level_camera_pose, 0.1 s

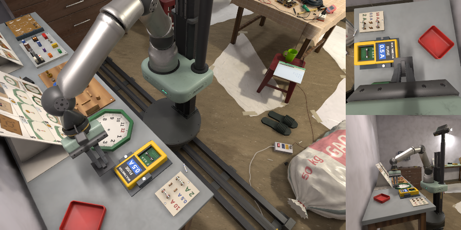R -231 611 283, 28 91 -31, -75 0 -66, 11. Camera 697, -2 80 60, 100 2 0
R442653321528591469425500434011

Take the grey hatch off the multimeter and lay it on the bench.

R434657318527591468425500434000
